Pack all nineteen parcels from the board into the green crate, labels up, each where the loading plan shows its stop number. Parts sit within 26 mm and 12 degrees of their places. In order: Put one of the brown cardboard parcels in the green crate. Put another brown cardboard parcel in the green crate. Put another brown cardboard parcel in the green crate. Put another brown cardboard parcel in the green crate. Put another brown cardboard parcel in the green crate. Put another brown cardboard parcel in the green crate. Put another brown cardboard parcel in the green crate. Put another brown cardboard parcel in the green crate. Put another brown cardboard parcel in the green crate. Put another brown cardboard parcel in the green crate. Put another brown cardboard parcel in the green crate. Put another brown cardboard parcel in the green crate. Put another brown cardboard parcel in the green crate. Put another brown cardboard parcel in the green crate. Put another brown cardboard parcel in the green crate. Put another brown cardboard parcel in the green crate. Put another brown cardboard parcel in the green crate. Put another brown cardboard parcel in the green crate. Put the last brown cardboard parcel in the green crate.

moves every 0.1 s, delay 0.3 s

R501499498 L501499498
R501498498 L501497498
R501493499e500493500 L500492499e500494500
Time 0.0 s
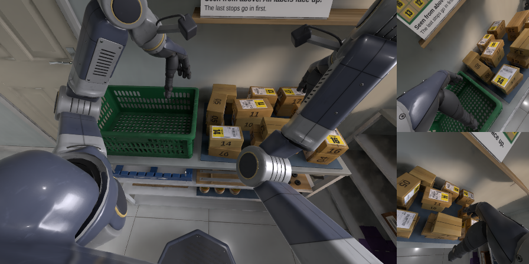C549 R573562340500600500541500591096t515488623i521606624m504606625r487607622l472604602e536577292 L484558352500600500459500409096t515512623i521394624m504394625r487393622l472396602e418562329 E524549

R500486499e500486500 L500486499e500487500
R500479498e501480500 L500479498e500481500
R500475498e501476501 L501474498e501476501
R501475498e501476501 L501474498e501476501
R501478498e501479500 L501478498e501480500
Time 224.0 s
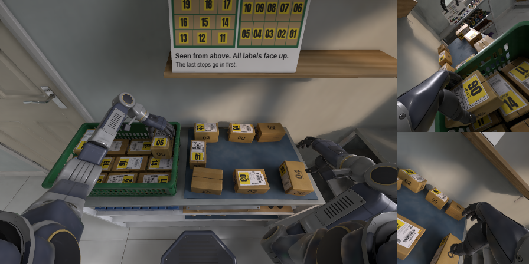C550 R595616320500597525500475597076t515502624i521592625m504592625r487593622l472594607e559632255 L453646365501600499400501500083t515503625i521405626m504404625r487404622l473409608e412602294 E500550

Lt500475501i500516501m499507500
hold
L500500499t500481501i500512501m500505500r500504500
Lt500494501i500504501m500502500r500501500l500499500
Lt500501500i500499500m501499500r500499500
Lt500502500i500498500m501498500r500498500l500498499
Lt500502500i500497500m500496500r500496500l500497499
Lt500503500i500496500m500496500r500495500l500496498
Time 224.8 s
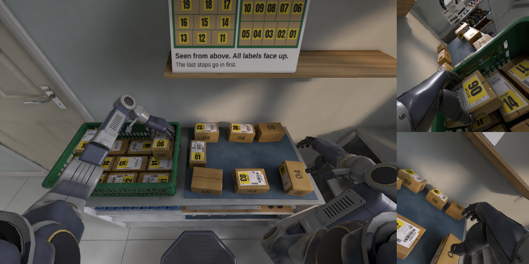C550 R595616320500597525500475597076t515502624i521592625m504592625r487593622l472594607e559632255 L453647365501600500400501500086t515504625i521404626m504404625r487404621l473408608e413603294 E500550

hold
Lm500498500
L500499498500500499500i500499500m500498500r500498500l499493497
L498498499501499494500i500499500l499493497
L496498499501499489500i500499500l499493497
L495498499500500485500t500501500l499496498
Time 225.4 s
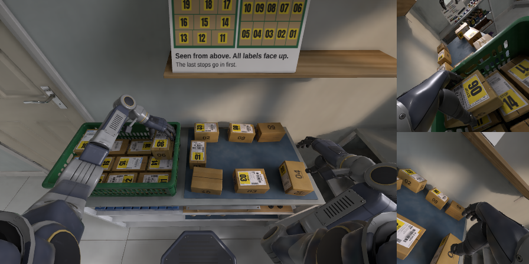C550 R595616320500597525500475597076t515502624i521592625m504592625r487593622l472594607e559632255 L453647365501600499400501500094t515508624i521399625m504399625r487398622l474407608e413603294 E500550

L495497499500500483500
L495497499501500483500
L495498499501500484500
L496499499500500485500
L497498499500500487500t500495500i500502500m500504500r500504500l500503502
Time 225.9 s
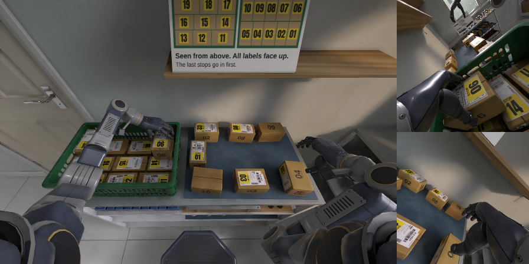C550 R595616320500597525500475597076t515502624i521592625m504592625r487593622l472594607e559632255 L452646365525597500403525499096t515509624i521398625m504398625r487397622l472398604e413605293 E500550

L498498499500500492500t500489500i500510500m500510500r500511500l500508504
L498499498t500494501i500505500m499500500r500505500l500504502
Lt500496500i500499500m500499500r500503500l500502501
Lt500497501i500497501m500498500
L506500499t500493501i500503501m500504500r500501500l500501500
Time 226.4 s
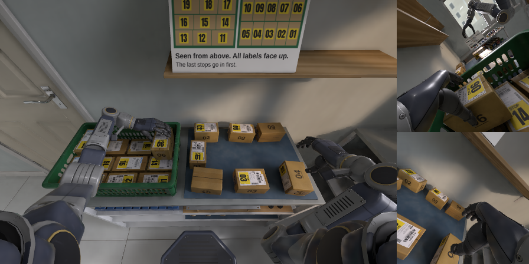C550 R595616320500597525500475597076t515502624i521592625m504592625r487593622l472594607e559632255 L450645365546589501411546499083t515502626i521405626m504404625r487404622l472403606e414604294 E500550

L513501499t500492500i500506500r500503500l500502501
L516502499t500495500i500503500
L515502499
L510500499t500498500i500500499m500502500r500502500l500501500
Li500501500
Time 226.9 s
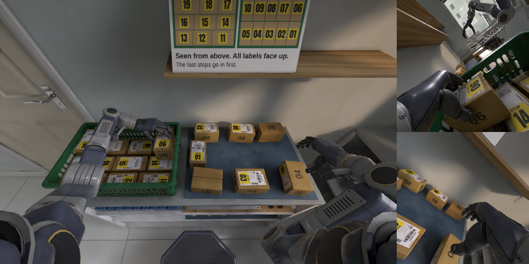C550 R595616320500597525500475597076t515502624i521592625m504592625r487593622l472594607e559632255 L454646365545589501411545499075t515496626i521407626m504404626r487406622l472407608e416605293 E500550

hold
L501500499i500501500r500501500
hold
R501501499500499500500t500496500i500503500m500503500r500503500l500503499 L501498499
R504506501499494499500t500488499i500508501m500512500r500509500l500508496 L498489498t500495500m500501500r500501500l500501501
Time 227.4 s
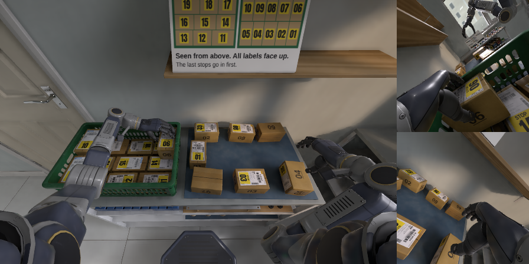C550 R595616320500597525500475597076t515502624i521592625m504592625r487593622l472594607e559632255 L457646365545589501411545499076t515498625i521407626m504406626r487409622l472407608e417606293 E500550

R508511503499488499500t500487499i500512499m500513500r500512500l500510495 L495479498500499500500e491496498
R510514504498484498500l499507496 L491474496500496500500t500503499i500498499m500499500r500496500l500497499
R511516503498482498500r500505500l499504498 L486475491499493500500t500506499m500499500
R510517504498482498500 L482482485498488501500
R510516504498482497500 L480488481498484502500t500502500
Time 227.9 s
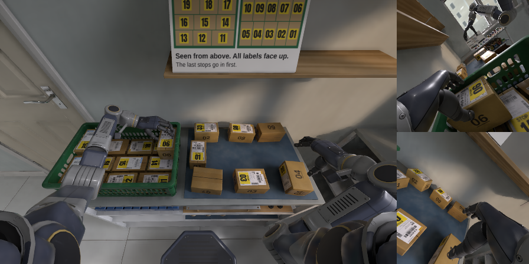C550 R598621321498597523485477596096t515488623i521602625m504605625r487605622l472603603e561631258 L454639365545589502411545497073t515495625i521408626m504407626r487409622l472407608e413606291 E500550

R510516504497482497500 L480491480498482502500
R510516504497483498500 L480491481498482501500
R510516505498483498500 L480491481498482501500
R511516505498482497500 L480491481498482502500
R510517505498482497500 L480492480498482502500
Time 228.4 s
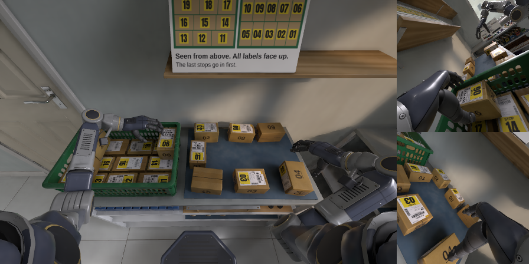C550 R603630324495598517452483586096t515488623i521601626m504606625r487607622l472604603e569628264 L444632356541591511414542470079t515501624i521406625m504406626r487405622l472404607e410617273 E500550

R510517505498482498500 L480492480498482502500e506512473
R510516504497482498500 L480491480498483502500
R510516504498483497500 L480491481497483502500
R510516505498482497500 L480492481497482502500
R510516505498482497500 L480492481498482502500
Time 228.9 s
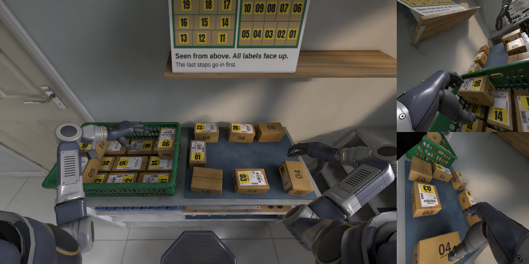C550 R609639327495599511425489565096t515488623i521601626m504606625r487607622l472604603e578624269 L432627346532593521429538441079t515500625i521406625m504406626r487405622l472404607e414624257 E500550

R510516505498483497500 L480491481498482502500
R509516505498483498500 L480491481498482502500
R509516505498482498500 L480492481498482502500
R509516505498482497500 L480492481497483502500
R509515504498484497500 L480491481497483502500
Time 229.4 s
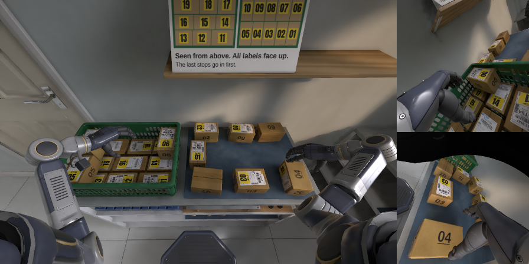C550 R614649330496600505407495537096t515488623i521601626m504606625r487607622l472604603e587617274 L421623337520594526452533418079t515500625i521406625m504406626r487405622l472404607e422629249 E500550

R508512504498486498500 L480491481498482502500
R504507502499491499500 L480492481498482502500
R501502500500497499500 L480492482498483502500
L481492483498484502500
L484493485498485502500
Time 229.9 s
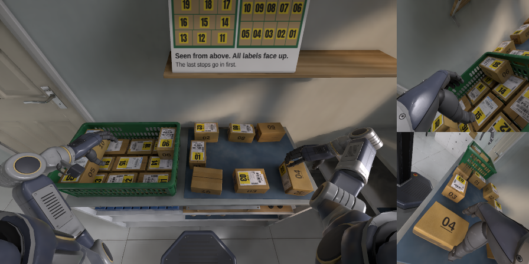C550 R618656332499600500401499510096t515488623i521601626m504606625r487607622l472604603e594608280 L410619327508596527481528406079t515500625i521406625m504406626r487405622l472404607e428631245 E500550

L490496490498491501500
hold
hold
hold
hold
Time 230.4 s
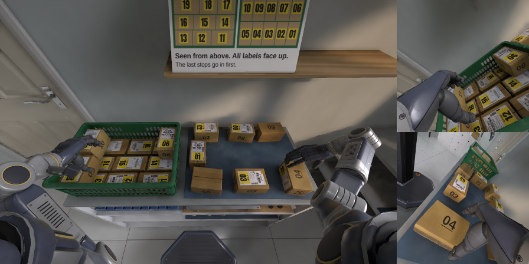C550 R619656333500600501401500510096t515488623i521601626m504606625r487607622l472604603e594609280 L403616321500597525501525403079t515500625i521406625m504406626r487405622l472404607e430631244 E500550

hold
R498498499 L499501499
hold
hold
hold
R497508498
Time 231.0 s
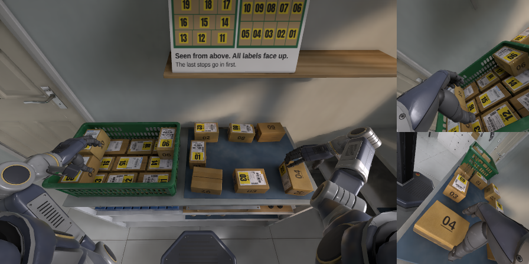C550 R618656333500600501401500511096t515488623i521601626m504606625r487607622l472604603e594609280 L403616321500597525500525403079t515500625i521406625m504406626r487405622l472404607e430631244 E500550

R494516498
R495520499
R498518499
R499510499500501500500
R499503499
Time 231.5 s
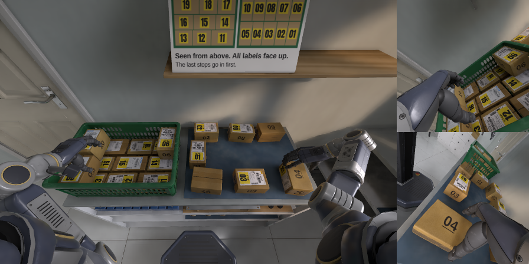C550 R617662332500600501401500511096t515488623i521601626m504606625r487607622l472604603e593610279 L403616321500597525500525403079t515500625i521406625m504406626r487405622l472404607e430631244 E500550

R500500499500500500500i500505498
Rt500503501i500504499m500495500r500496500l500497502
R500499499t500504501i500503499r500495500
Rm500495500l500497502
Rt500498499m500495500r500496500l500497502
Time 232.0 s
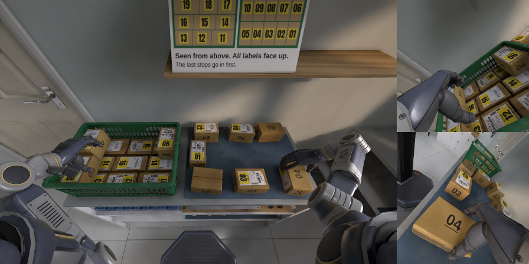C550 R617665332499600500401499511096t515489623i521603625m504603625r487604622l472602603e593610279 L403616321500597525500525403079t515500625i521406625m504406626r487405622l472404607e430631244 E500550

Rt500497499m500495500r500496500l500496502
Rm500495500r500496500l500496502
Rt500505501i500502499m500499500l500499500
Rt500514503i500498500m500498500
Rt500525503i500492502m500496500
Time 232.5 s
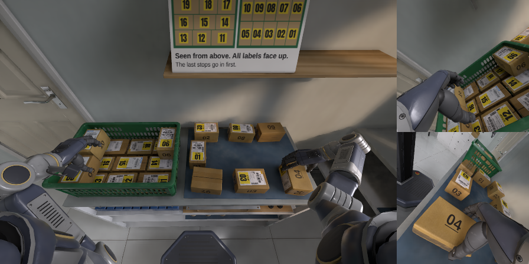C550 R617665332499600500401499511096t515488623i521604625m504597625r487598622l472597606e592610279 L403616321500597525500525403079t515500625i521406625m504406626r487405622l472404607e430631244 E500550

Rt501534502i500485503m500491500
Rt501532501i500487503m500487500r501494501
Rt500532500i500486504m501483500l500501499
Rr501493501
hold
Ri499485503l499503499
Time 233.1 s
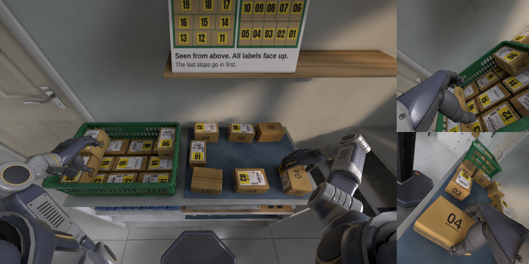C550 R617665332499600500401499511087t516497625i521600625m504599625r487599622l473594607e592610279 L403616321500597525500525403079t515500625i521406625m504406626r487405622l472404607e430631244 E500550

hold
hold
hold
R500500499
hold
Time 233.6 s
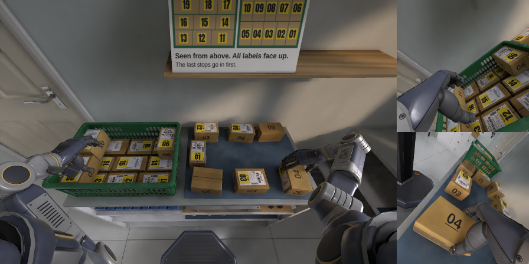C550 R617664332499600500401499511088t516497625i521601626m504598625r487598622l473595607e593610279 L403616321500597525500525403079t515500625i521406625m504406626r487405622l472404607e430631244 E500550

hold
R500488499 L509499506496499496500t500508500i500492501m500491500r500492500l500494497
R499475499t498532500i500485503 L518498513491498491500t500509500i500493501l500493497
R495464501501501499500 L521498516488498490500i500495500r500493500e467489515
R490458502e506500491 L520498515488498490500i500498500e469488517
R480458503502502499500e511502481 L521499515488497489500
R466464505504503499500e504509480 L524499517487497488500
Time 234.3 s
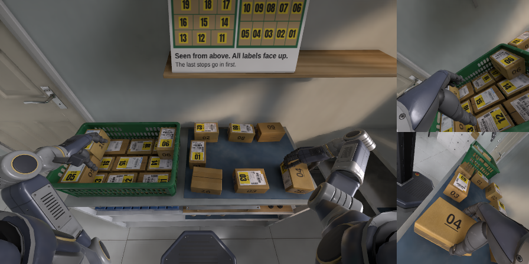C550 R616656332500600501401500512088t515497625i521600626m504598625r487598622l472595607e592611279 L409616326510599513504513401095t515508624i521399626m504398626r487398622l472399604e421629248 E500550

R455471507506504499500e496513482 L525498518487498488500
R450476509506505499500e494511484 L524498518487497487500
R449479510506505499500e496508486 L525499518487497487500
R448481510506505499500e494508491 L525500518486497487500
R448481509506505499500e489509498 L525499518486497488500e493485526
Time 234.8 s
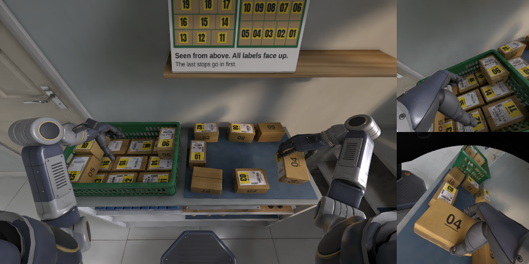C550 R598638336503600509402502518088t515497625i521600626m504598625r488598622l472595607e593615269 L423615334531595490509487401096t515509624i521399626m504397626r487396622l472398603e409621262 E500550

R448481510506505499500e485508503 L525499518487497488500e489482522
R449481510506505498500e486506506 L525499517487497488500e488481519
R449481509507505498500 L525500517487497487500e495484521
R449480509507505498500 L525500517487497487500
R450480510506505499500 L526500517487497488500
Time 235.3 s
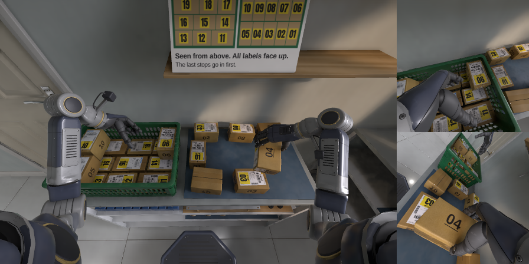C550 R570628343508598519404503527088t515497625i521600626m504598625r488598622l472595607e587620267 L438615344552579469508459409096t515509624i521399626m504397626r487396622l472398603e405612275 E500550

R450481510506505499500 L526500517487497488500
R449481509506504498500 L526500517487497487500
R449480509507504498500 L526500516487497487500
R449481509507505498500 L526501516487497488500
R449481509507505498500 L526501516486497488500
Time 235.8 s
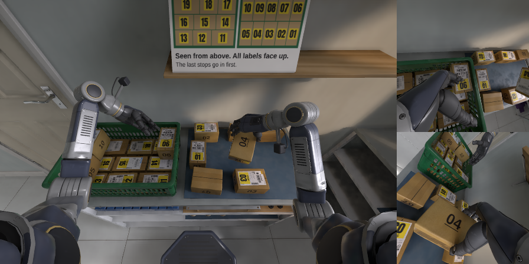C550 R542618349514595529407503536088t515497625i521600626m504598625r488598622l472595607e581619276 L453614353571554454500436423096t515509624i521399626m504397626r487396622l472398603e409607287 E500550

R449481509506505498500t500532500i499487503r500493501 L527501516486497488500
R450481510506505499500 L527500516487497488500
R450481509507505498500 L527501516487497488500
R456483507506504498500e479480528 L526501515487497488500
R465486505505503499500 L524500513488497489500
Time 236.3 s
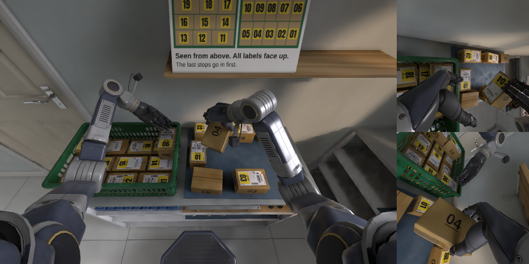C550 R515608355521590538411502545088t515496625i521600626m504597625r487598622l472595607e572612292 L468614362582523448486419442096t515509624i521399626m504397626r487396622l472398603e418602298 E500550

R480490503 L517500508492498493500
R492495500 L508499503497499497500
R500498499501500500500 L502499499
hold
hold
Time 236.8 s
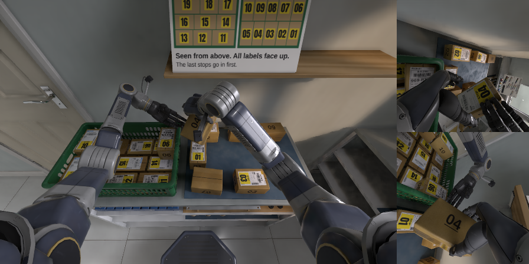C550 R499602358525587543413501550088t515496625i521600626m504597626r487597622l472595607e563605301 L478613369586500449474414457096t515509624i521399626m504397626r487396622l472398603e426597304 E500550

hold
hold
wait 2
R501499498 L507500494
L514500490500501500500
L520500488
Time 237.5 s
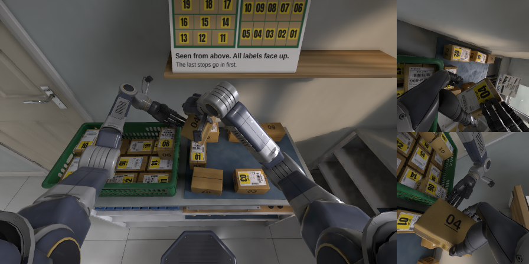C550 R499602358525586543413500550088t515496625i521600626m504597626r487597622l472595607e563605301 L478613369586500449474414456096t515509624i521399626m504397626r487396622l472398603e426597304 E500550

Rt498533500m501486500 L522500487
R501499499 L519500487e502509494
L515500489
L508500494
L503499497
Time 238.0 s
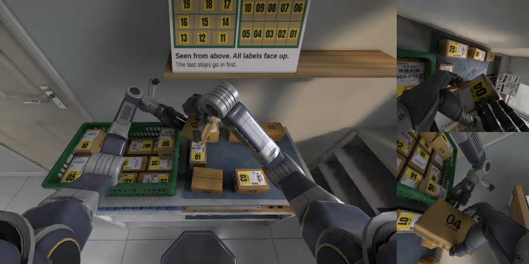C550 R499602358525586543413500550088t515496624i521600626m504597626r487597622l472595607e563605301 L488614363585500448474414457096t515509624i521399626m504397626r487396622l472398603e428604300 E500550

hold
Lt500492501i500502500m500504500r500505500
Li500502500
Lm500504500r500505500
Lt500496500i500494499m500504500r500505500
Rt500533500i498488502m501486499 Lt500497500m500504500r500505500
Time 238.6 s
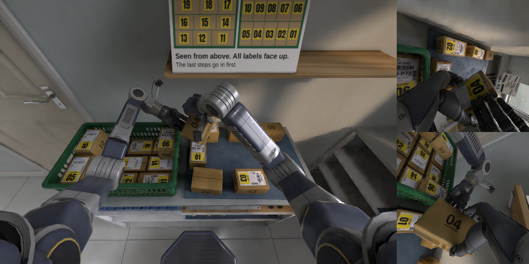C550 R499602358525586543413500550088t515496624i521600626m504597626r487597622l472595607e564605301 L490614362586500448474414457090t515505624i521401626m504399626r487399622l472398603e428605299 E500550

Lt500496500m500505500r500505500l500497498
Lt500496500m500505500r500499500
Lm500499500l500497498
Lt500492501i500508502m500502500r501502500l500498499
Lt500483500i499513503m500506500
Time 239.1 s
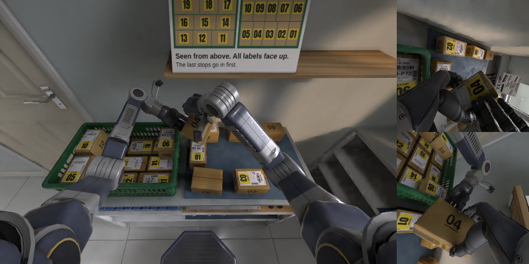C550 R499602358525586544413500550088t515495624i520600626m504597626r487597622l472595607e564605301 L490614362585500448474414457083t515498625i521397625m504405625r487405621l472396602e428605299 E500550

Lt501475499i499516503m500510500r500504501
Lr500505501l500502501
Lt501476498i500510501m500511499l500503502
Lr500504500l500501501
L500499499500500500500
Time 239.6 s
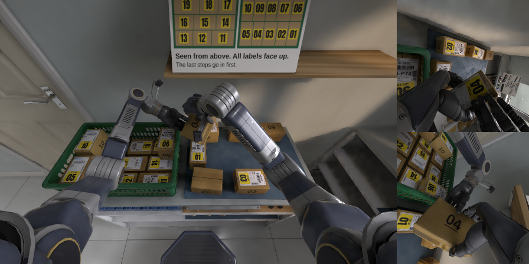C550 R499602358525586543413500550088t515495624i520600626m504596626r487597622l472595607e564606301 L490614362585500448474414457075t515495625i521405627m504404626r487403622l472395602e428605299 E500550

Lt501475498r500504500l500501500
hold
Lm501510500r500505501l500502501
Rt499526501i500492502m501490500r501497500 Ll500503501
Rt500508501i500497501m500497500r500499500
Rt500499500i500501500m500501500r500501500l500501500 Lr501504500l500503501
Rt500498500i500503499m500502500r500502500l500502499 Ll499502501
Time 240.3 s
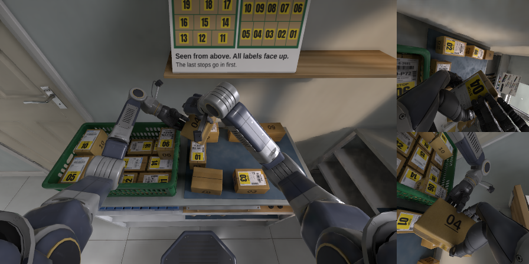C550 R499602358525586543413500550088t515495624i520600626m504596626r487597622l472595607e564606301 L490614362585500448474414457075t515495625i521405627m504405625r487404622l473400605e428605299 E500550

Rt500497500i500504499m500503500r500503500l500503498 Ll499502501
Rt500497500i500505498m500504500r500504500l500505498
Rt500493498i500509496m500509499r500508499l499509495 Lr500505501
Rt500495498i500506497r500508499l499509495 L501499498
Ri500502500
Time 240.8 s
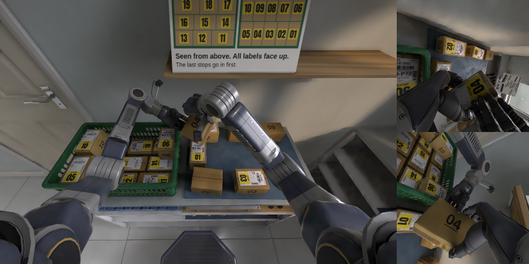C550 R499602358525586543413500550095t515491624i521603625m504600626r487600622l473596607e564605301 L490614362585500448474414457075t516495625i521405626m504405625r487404621l472408608e428605299 E500550

Rm500502499r500502499l499506496
hold
Rr501501499l499504498
Rl499504498
hold
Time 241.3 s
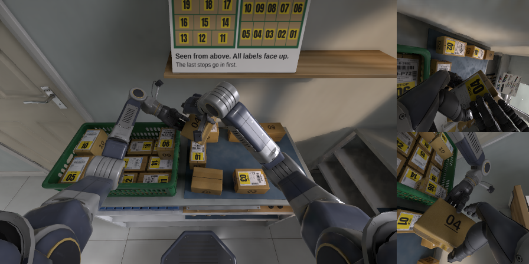C550 R499602358525586543413500550096t515486622i521608623m504608625r487608621l473602603e564605301 L490614362585500448474414457075t516495625i521405626m504405625r487404622l472408608e428605299 E500550

hold
L503508503
R500498498 L504514507t499476498
R497489494 L499500505503503500500
R496478488 L490481500507506500500
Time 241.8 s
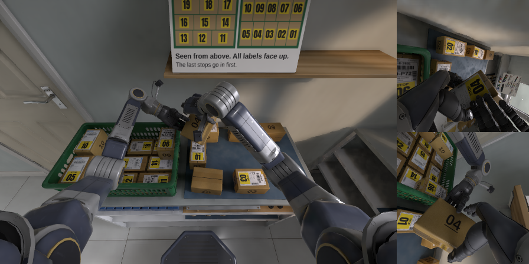C550 R499602358525586543413500550096t515485622i521608623m504608624r488609620l472606601e564605301 L490614362585500448474414457075t516495625i521405626m504405625r487404622l472408608e429605300 E500550

R501473481500503502500 L481478494511509500500
R511474477500506504500 L476485490514511499500
R529489478500509506500 L474491489514512499500
R545505482499512508500 L474493490514513500500
R552513484498514508500 L475494490514513500500
